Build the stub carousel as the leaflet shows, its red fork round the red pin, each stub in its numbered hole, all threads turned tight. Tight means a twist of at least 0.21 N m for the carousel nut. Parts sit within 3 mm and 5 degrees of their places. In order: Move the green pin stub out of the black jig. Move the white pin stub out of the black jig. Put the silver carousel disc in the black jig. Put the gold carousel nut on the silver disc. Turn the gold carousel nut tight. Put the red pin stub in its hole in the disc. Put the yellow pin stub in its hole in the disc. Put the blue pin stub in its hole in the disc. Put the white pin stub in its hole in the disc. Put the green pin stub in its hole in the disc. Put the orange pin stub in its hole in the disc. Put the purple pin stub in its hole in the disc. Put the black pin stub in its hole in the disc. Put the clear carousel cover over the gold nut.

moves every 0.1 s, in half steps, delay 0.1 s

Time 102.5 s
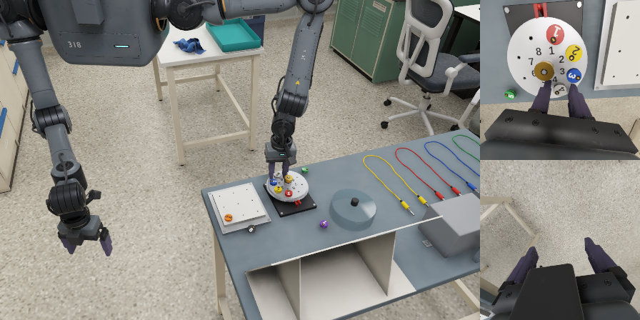C541 R396716398500600500400500507094e356662479 L534711470499600500400499492034e550572497

L503474500500502500500
L509456505500508500500
L536466523500526500500
L561488540500542500500
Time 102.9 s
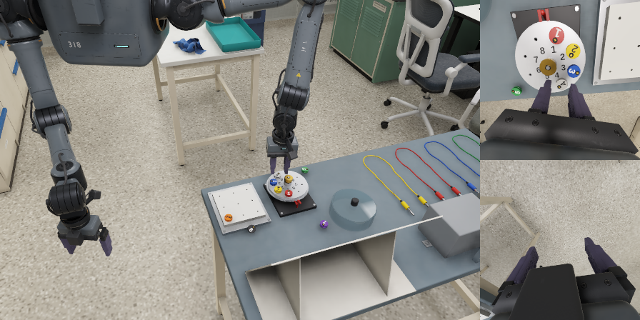C541 R396716398500600500400500507094e356662479 L536705471500600500400500498034e549567499

L574504548500550500500
L577512548500552500500e499496504
L577516548500552500500
L571520543500548500500
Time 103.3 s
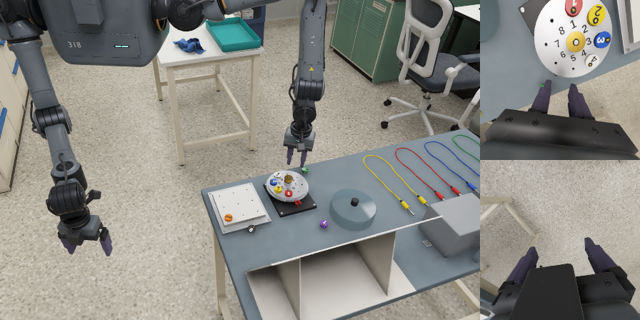C541 R396716398500600500400500507094e356662479 L552706481500600500407500536034e548563500

L546528529501534498500
L521532513498520499500
L505522504
L500508503501502498500
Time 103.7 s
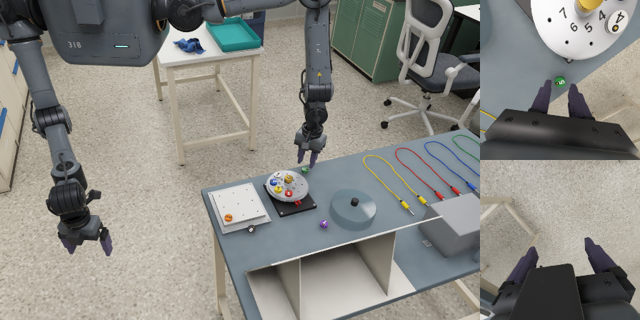C541 R396716398500600500400500507094e356662479 L561712487500600500417500556034e549567498

L500500500501500498500
hold
hold
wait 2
L501518498
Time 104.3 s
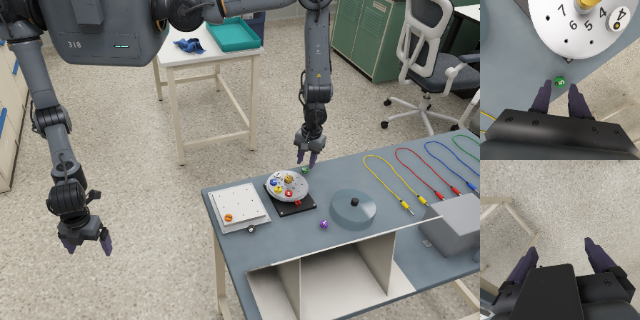C541 R396716398500600500400500507094e356662479 L561712487500600500417500556034e549568498

L501534498
L500536500
L500526500
L500514500
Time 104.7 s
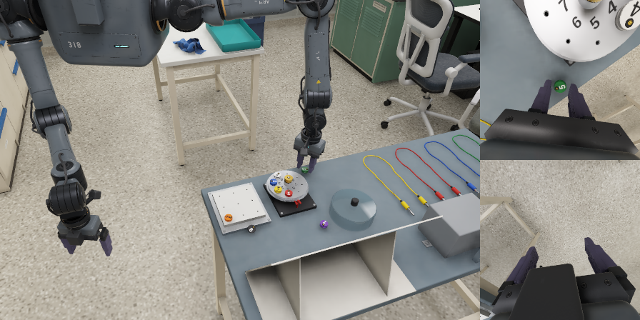C541 R396716398500600500400500507094e356662479 L561718486500600500417500556034e550574496

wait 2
L498500499500500500466
hold
L500500500
hold
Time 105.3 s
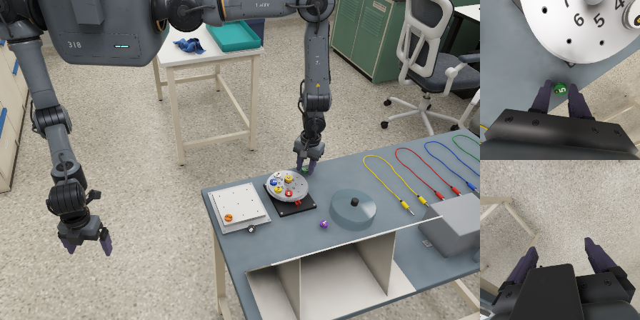C541 R396716398500600500400500507094e356662479 L561720486500600500417500556034e550575496

hold
hold
L500494500
L497472497500502500500
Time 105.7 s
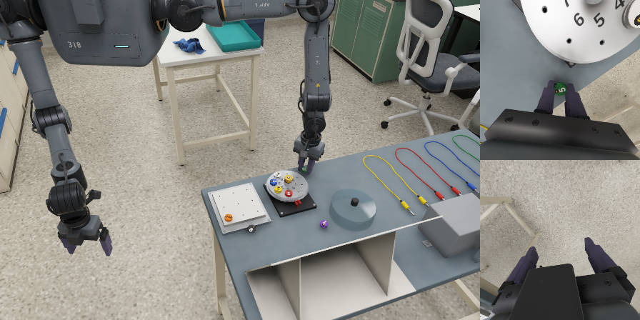C541 R396716398500600500400500507094e356662479 L561720486500600500417500556023e550575496

L491448492
L470436477500506500500
L445438460500510500500
L433442450500512500500
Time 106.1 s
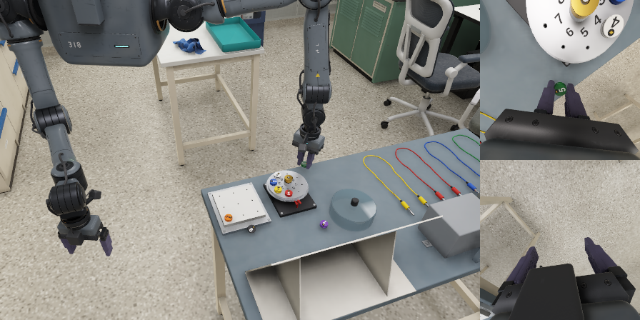C541 R396716398500600500400500507094e356662479 L558710484500600500419500558023e549566498

L434452451502512501500
L454482465502508501500
L472510481499506502500
L485514493
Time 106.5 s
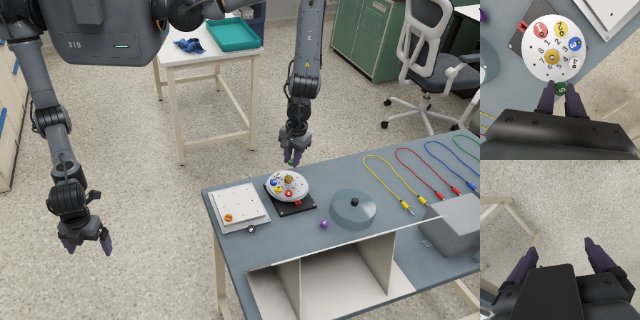C541 R396716398500600500400500507094e356662479 L545701474501600500423500564023e547559499

hold
hold
hold
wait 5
L498518499
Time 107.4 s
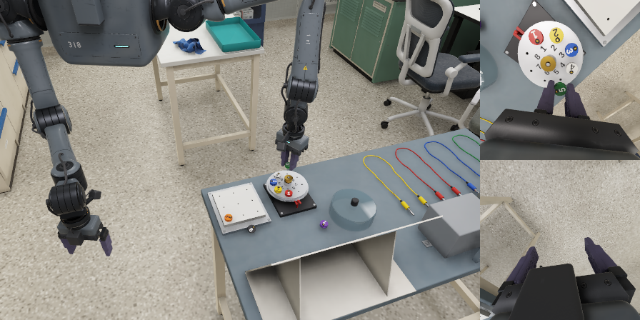C541 R396716398500600500400500507094e356662479 L543702473500600500424500565023e547561498

L495536496503500500500
L497534497
L498522499
L500516500498500499500
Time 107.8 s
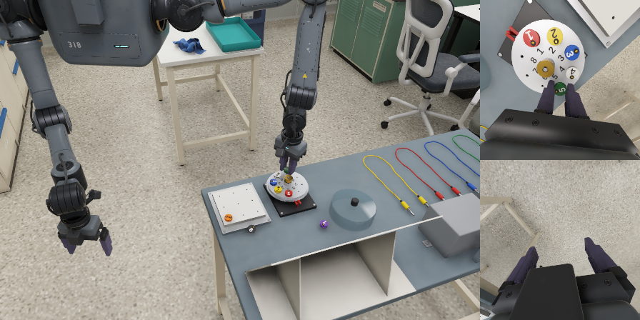C541 R396716398500600500400500507094e356662479 L542708473500600501424499565023e549567496

L500514500
L500508500
hold
hold
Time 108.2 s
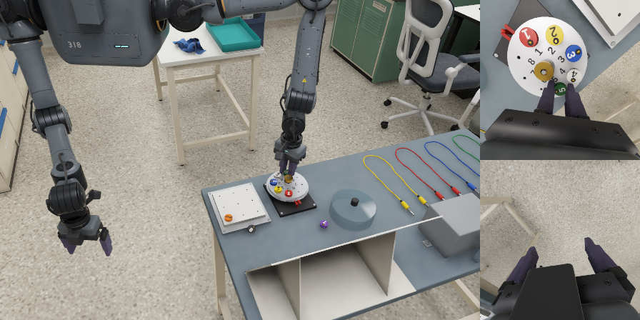C541 R396716398500600500400500507094e356662479 L542711473500600500424500566023e549569496

L500502500500500500511
hold
hold
hold
L500500500
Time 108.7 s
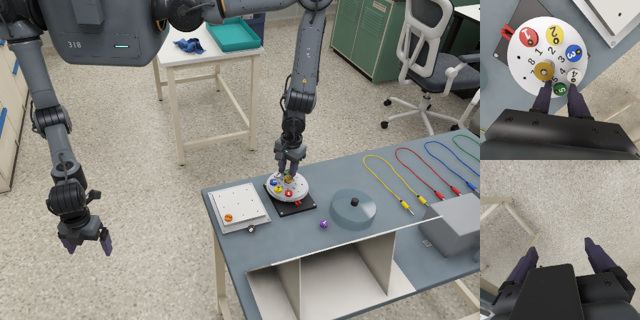C541 R396716398500600500400500507094e356662479 L542711473501600500424500566034e549569496

hold
L500484500500498500500
L498456499500496500500e493462518
L486438485500488500500
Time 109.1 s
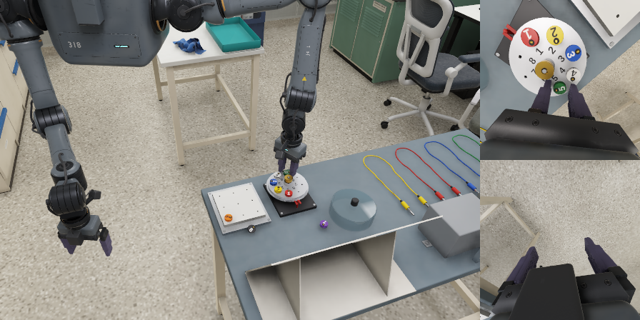C541 R396716398500600500400500507094e356662479 L542708473501600500424500565034e549568496

L465436467500474500500
L445454450500466500500
L432484438500464500500
L424506432500464500500
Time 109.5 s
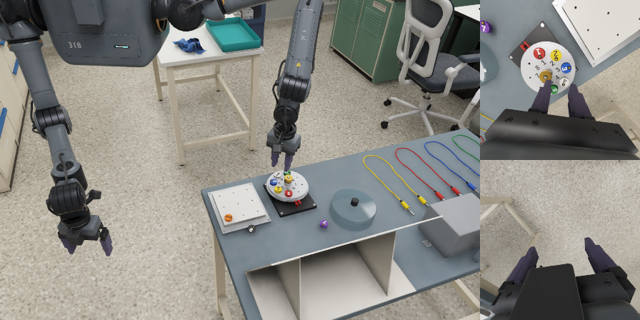C541 R396716398500600500400500507094e356662479 L534697465501600500412501548034e547561499

L424514432500464500500
L425514430500464500500
L424514432500464500500
L424514429500464500500
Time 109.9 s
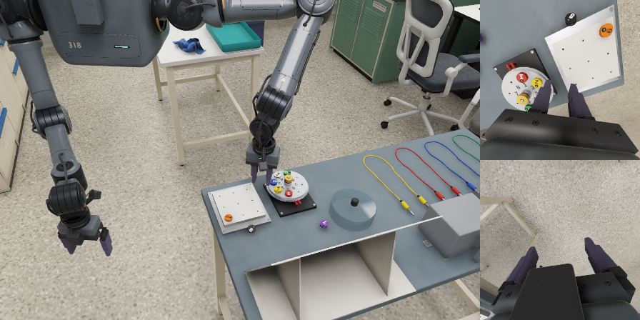C541 R396716398500600500400500507094e356662479 L517699449501600500402501522034e550576493

L425514430500464500500
L424514432500464500500
L426516433500464500500
L439522445500470500500
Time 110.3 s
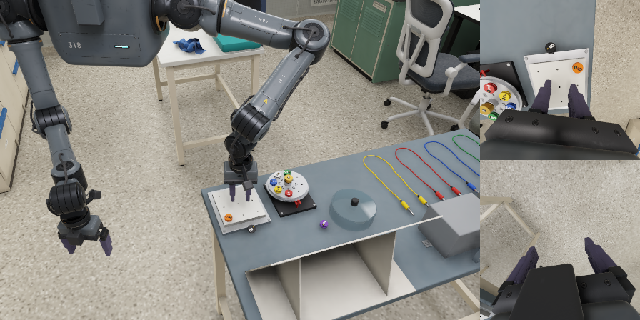C541 R396716398500600500400500507094e356662479 L500702434500600500400500494034e547598482

L465532467500480500500e476544463
L486530488500490500500e486522483
L497514497
hold
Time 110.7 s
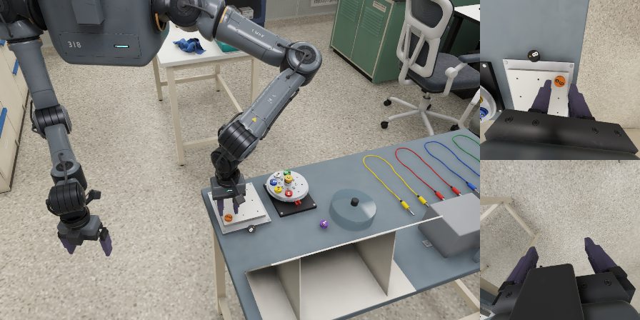C541 R396716398500600500400500507094e356662479 L493708428500600501402500481034e542610474

hold
hold
L500500500
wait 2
L501518498
L504536498
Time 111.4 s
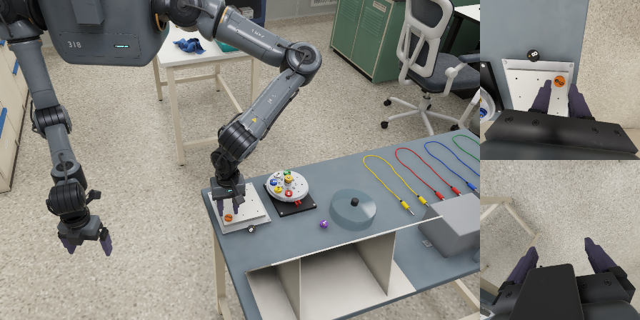C541 R396716398500600500400500507094e356662479 L493709428500600500402500481034e542610474

L503536500
L500526500500500500466
L500514500
hold
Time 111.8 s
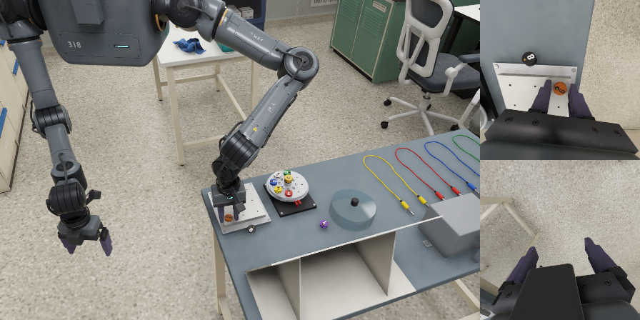C541 R396716398500600500400500507094e356662479 L493716427500600500402500481034e540613474

hold
hold
hold
L500496500500498500500
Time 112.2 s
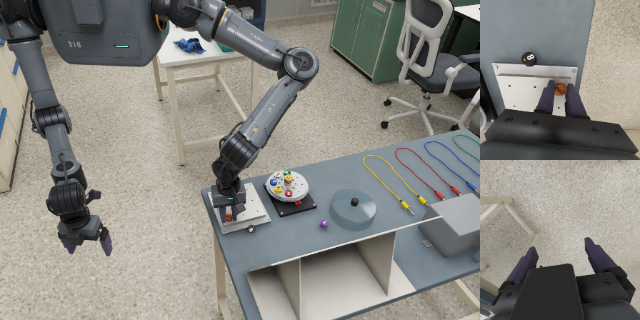C541 R396716398500600500400500507094e356662479 L493716427500600500402500481024e540614474

L502472501500494500500
L510446506500488500500
L536442523500472500500
L560452544500456500500
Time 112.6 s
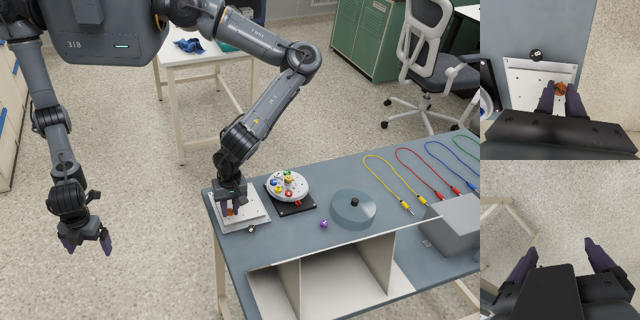C541 R396716398500600500400500507094e356662479 L495708429500600500404500474024e542610475

L575470557500448500500
L581484559500448500500
L582490561500448500500
L584492562500448500500
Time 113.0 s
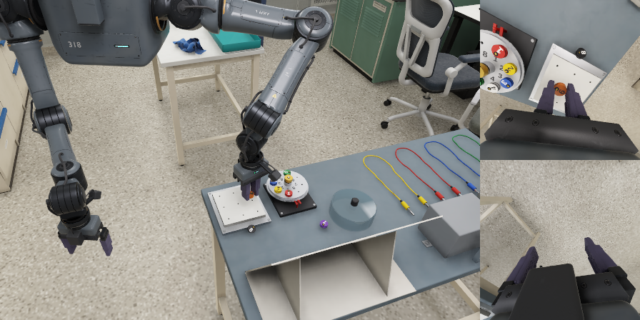C541 R396716398500600500400500507094e356662479 L512702441500600500421500439024e549591486

L584492562499448502500
L585490560499448502500
L585490560500448500500
L584490562500448500500e491446529
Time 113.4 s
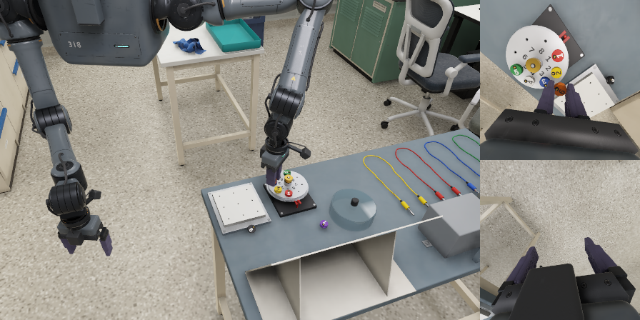C541 R396716398500600500400500507094e356662479 L531700454500600500452500412024e549572494

L584492562500448500500
L578496557500450500500
L554512541500464500500
L527526521500480500500
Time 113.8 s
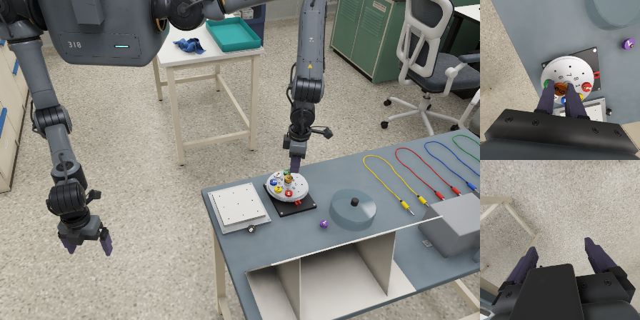C541 R396716398500600500400500507094e356662479 L548699467500600500488500401024e547561500

L509520508
L502506501500498500500
hold
hold
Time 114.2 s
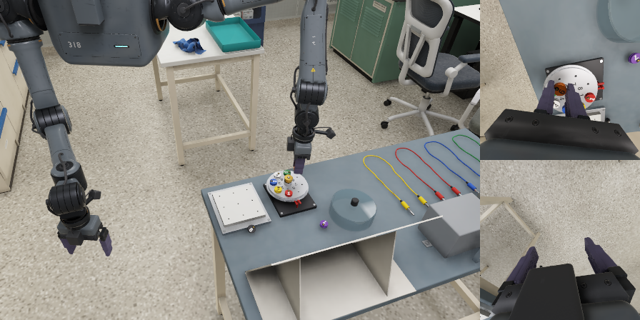C541 R396716398500600500400500507094e356662479 L550702469500600500494500400024e548563499

hold
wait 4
L504520501
L507536501502500501500
L504534501
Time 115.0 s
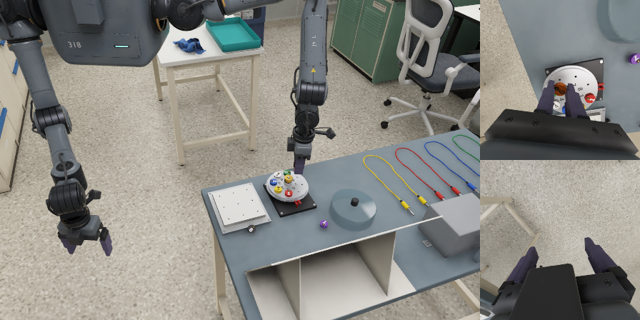C541 R396716398500600500400500507094e356662479 L551704469500600500494500400024e548565499

L503522500
L500516500
L500514500
L500510500
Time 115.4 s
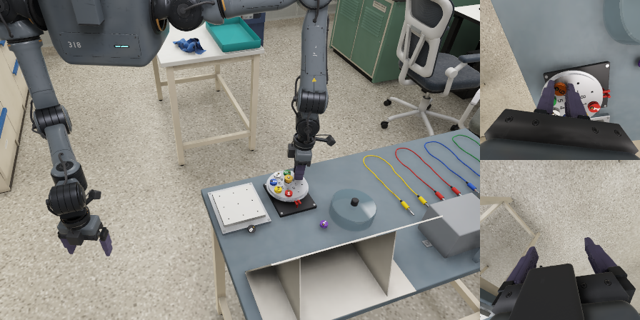C541 R396716398500600500400500507094e356662479 L551710469499600500494500400024e549570497

hold
hold
L500500500500500500510
hold
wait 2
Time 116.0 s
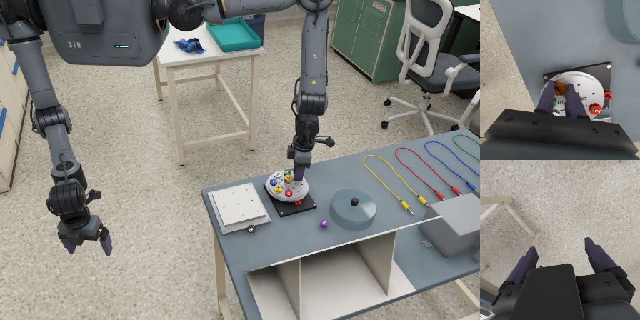C541 R396716398500600500400500507094e356662479 L551711469499600500494500400024e549571497

hold
hold
L501486498
L502460494500498500500
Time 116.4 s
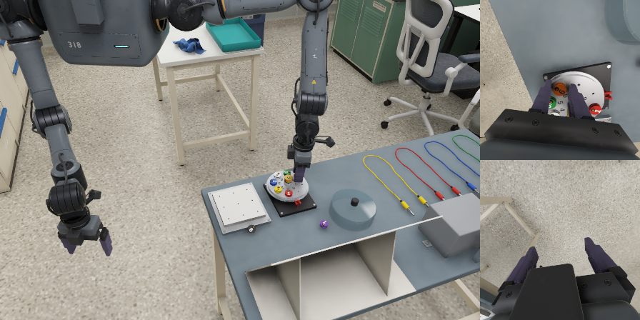C541 R396716398500600500400500507094e356662479 L551711469499600500494500400034e549571497

L511456472500490500500
L522476437500478500500
L529496411500472500500
L533508404500470500500
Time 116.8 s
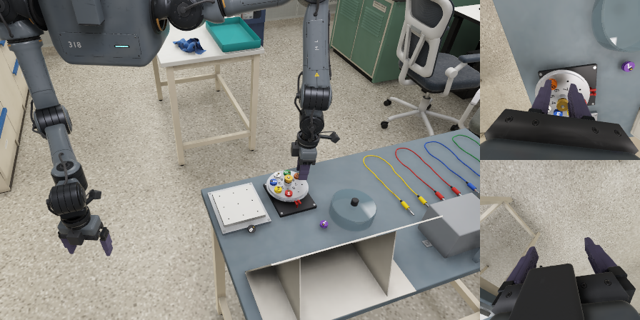C541 R396716398500600500400500507094e356662479 L554704462499600500503500400034e549568497

L534512405501470498500
L534512405501470498500
L533512404498470499500
L533512407498470499500
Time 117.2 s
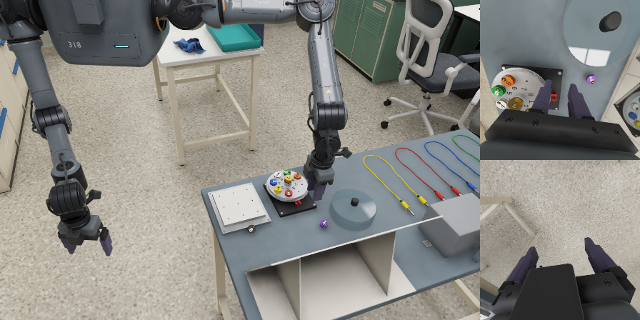C541 R396716398500600500400500507094e356662479 L561706441500600500526501403034e550582491

L526520427501476498500
L514532459501484498500
L504530483498492499500
L501514496
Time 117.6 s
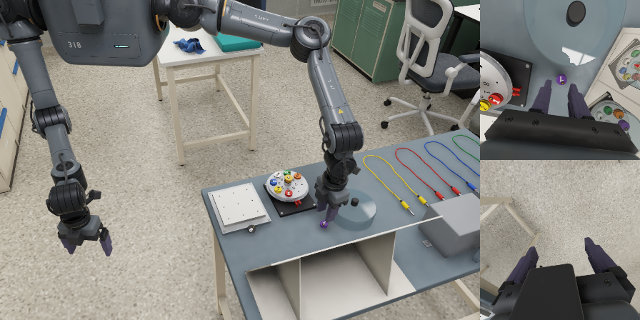C541 R396716398500600500400500507094e356662479 L567710425500600500543501410034e547598482

L503502500
hold
hold
hold
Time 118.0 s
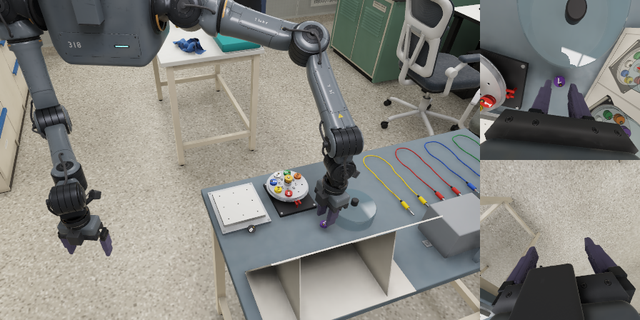C541 R396716398500600500400500507094e356662479 L567712425500600500544500410034e547599481

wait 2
L502518501
L502536504
L499538504
L499528502500500500466
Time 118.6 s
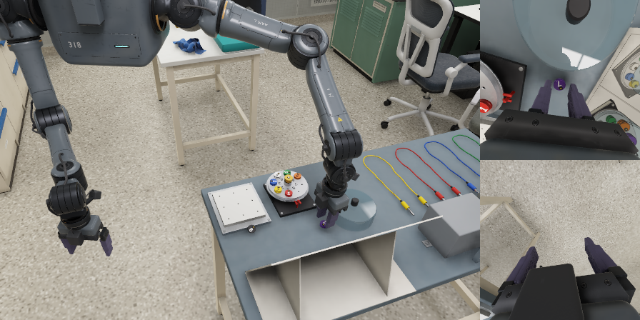C541 R396716398500600500400500507094e356662479 L567716425500600500544500410034e546601480

L501514498
hold
hold
hold
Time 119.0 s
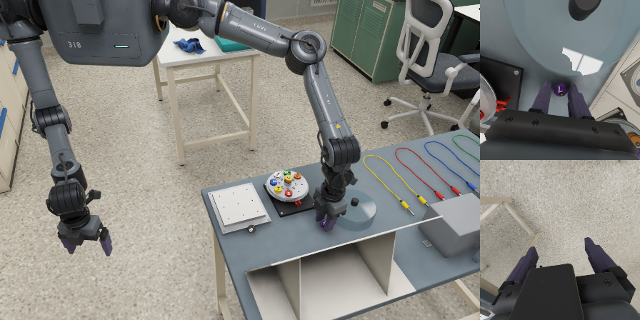C541 R396716398500600500400500507094e356662479 L567720425500600500544500410034e545604479

hold
L500496500500498500500
L499474502500496500500
L496454510500488500500
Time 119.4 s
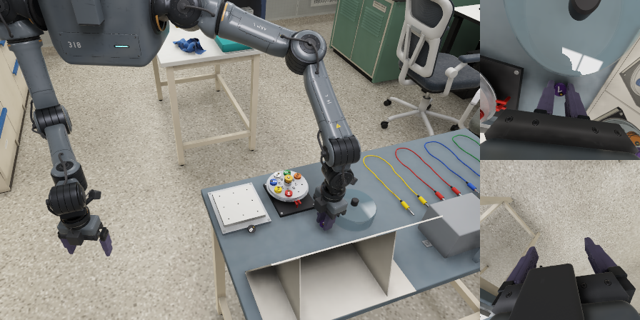C541 R396716398500600500400500507094e356662479 L567720425500600500544500410024e545604479

L490448533501468498500
L480454557502448501500
L474462570499440502500
L471468576500438500500
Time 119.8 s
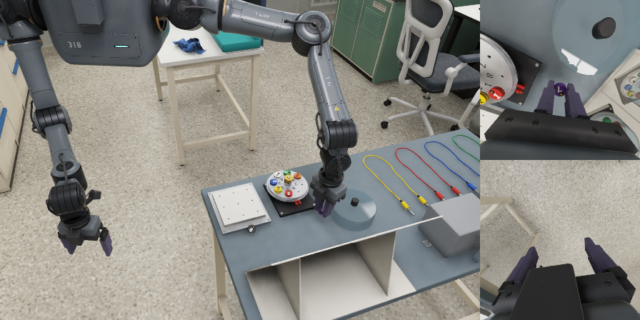C541 R396716398500600500400500507094e356662479 L565709432501600500564500423024e549591486

L470470577502436501500e503426539
L470472574500436503500e499434538
L471472573499438502500e494432532
L474478573500442500500e492444528
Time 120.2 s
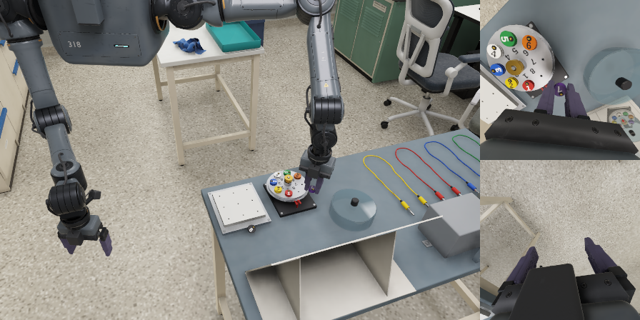C541 R396716398500600500400500507094e356662479 L558702448501600500592499462024e550574495

L482498548500458500500
L490518523500476500500
L495518509502490501500
hold
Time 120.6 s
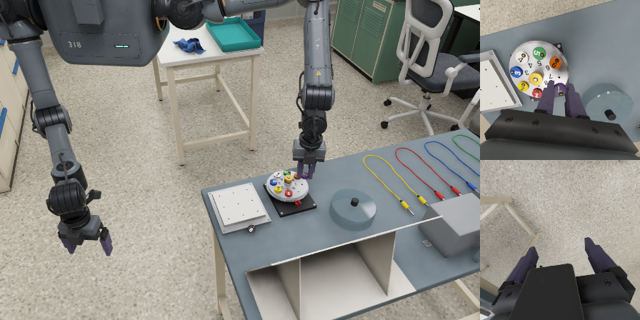C541 R396716398500600500400500507094e356662479 L554701460501600500600499494024e549567499

hold
L503500500
hold
hold
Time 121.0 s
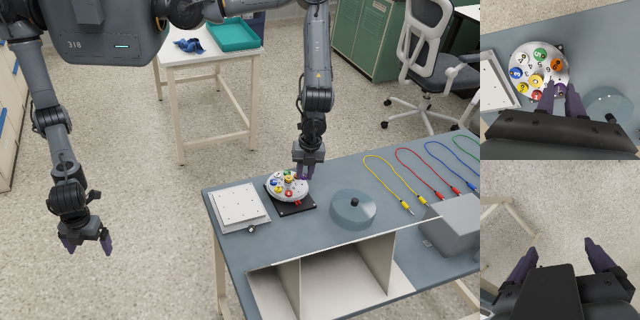C541 R396716398500600500400500507094e356662479 L554702460500600501600500494024e549568498

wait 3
L499518504
L499536507
L498534506
L499522502
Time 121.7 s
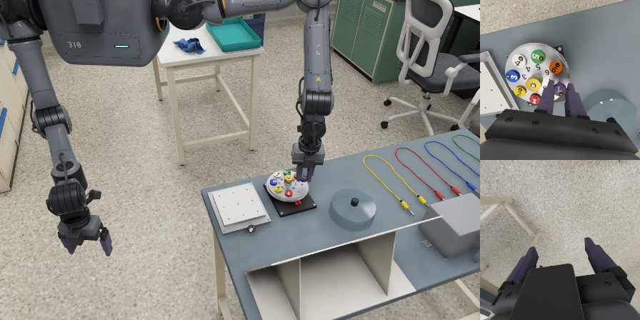C541 R396716398500600500400500507094e356662479 L554706461500600501600500494024e549571497

L500516500
L500514500
L500510500
hold
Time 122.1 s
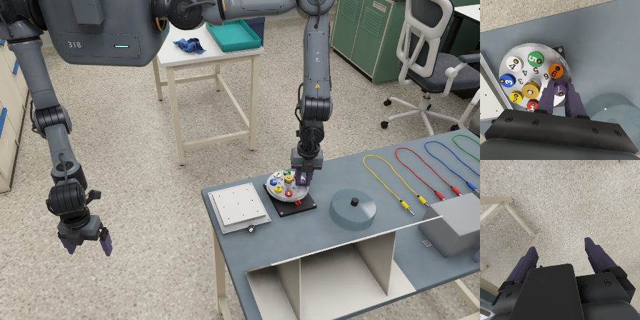C541 R396716398500600500400500507094e356662479 L554711461500600500600500494024e550574496

hold
L500502500500500500510
hold
hold
hold
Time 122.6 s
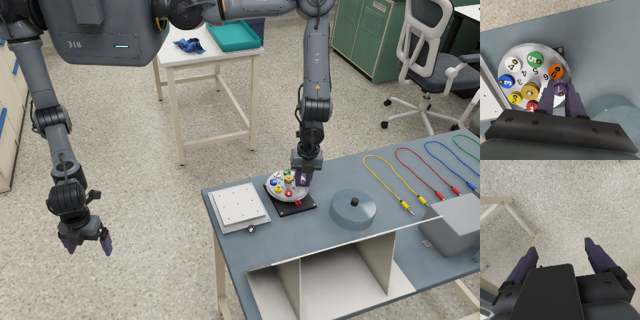C541 R396716398500600500400500507094e356662479 L554711461500600500600500494024e550575496

L499500502
hold
L500486500
L500460497
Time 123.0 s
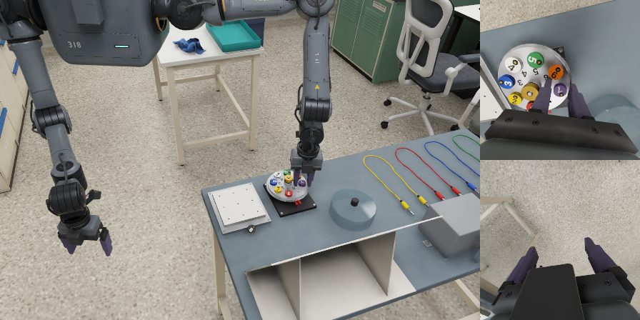C541 R396716398500600500400500507094e356662479 L554711461500600501600500494034e550575496

L491442487504494501500
L472438468509488502500
L452456451510486504500
L442488439510486504500
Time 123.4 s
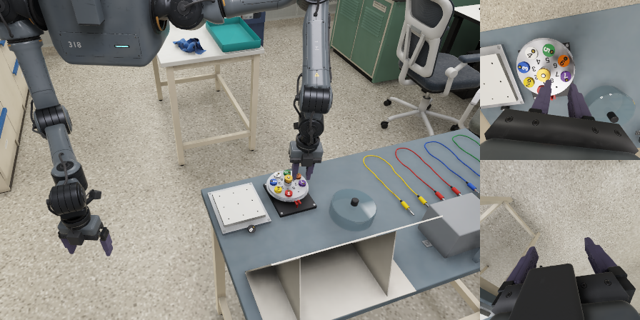C541 R396716398500600500400500507094e356662479 L550699456499600504600501500034e549569498

L435512431513484503500
L434520430513484503500
L434522430511486502500
L434522432513486500500
